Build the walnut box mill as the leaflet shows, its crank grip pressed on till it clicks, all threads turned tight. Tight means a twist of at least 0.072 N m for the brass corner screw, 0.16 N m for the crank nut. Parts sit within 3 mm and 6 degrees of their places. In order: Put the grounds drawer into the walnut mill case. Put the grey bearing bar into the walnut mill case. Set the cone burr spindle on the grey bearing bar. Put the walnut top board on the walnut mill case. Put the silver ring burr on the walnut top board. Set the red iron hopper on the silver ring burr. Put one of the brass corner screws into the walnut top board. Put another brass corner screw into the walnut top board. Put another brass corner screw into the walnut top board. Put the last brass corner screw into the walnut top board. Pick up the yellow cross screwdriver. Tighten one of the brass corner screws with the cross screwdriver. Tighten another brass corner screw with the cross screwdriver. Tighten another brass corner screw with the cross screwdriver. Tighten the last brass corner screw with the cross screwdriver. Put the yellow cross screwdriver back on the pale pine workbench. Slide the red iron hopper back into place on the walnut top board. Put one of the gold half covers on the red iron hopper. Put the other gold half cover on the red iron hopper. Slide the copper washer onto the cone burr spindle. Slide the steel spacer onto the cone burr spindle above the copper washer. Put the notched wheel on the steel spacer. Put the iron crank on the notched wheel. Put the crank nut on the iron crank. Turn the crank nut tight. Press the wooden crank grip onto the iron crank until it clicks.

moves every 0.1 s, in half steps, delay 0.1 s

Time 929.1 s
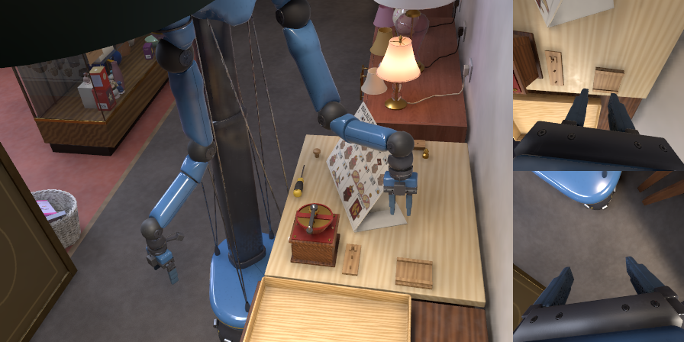C538 R382854566500600500570500428094e429750612 L589779545503598483595491470037e544734621

L591520557504502496500
L587522562504502496500
L583524566504502496500
L581522570506502496500
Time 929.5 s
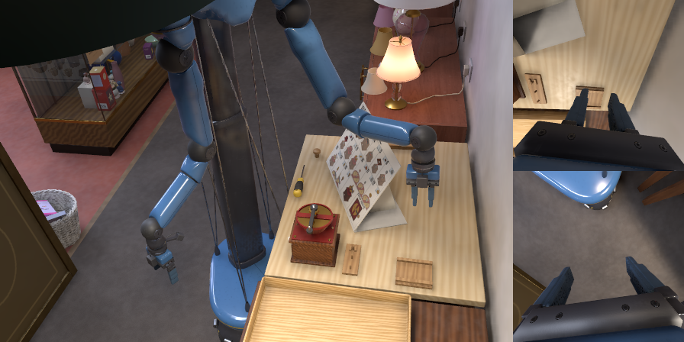C538 R382854566500600500570500428094e429750612 L609784558505599486594490468037e552733625

L577522574
L572522578504502498500
L568522583506502498500
L566522585506502498500
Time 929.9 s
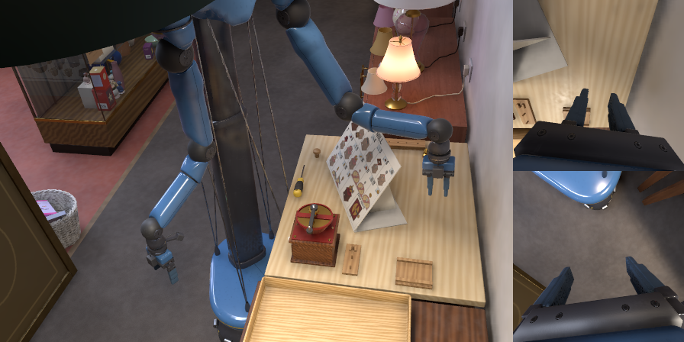C538 R382854566500600500570500428094e429750612 L625789576506599490593491466037e559733631

L560524587504502498500
L554524591504502498500
L547524594506504500500
L545524596
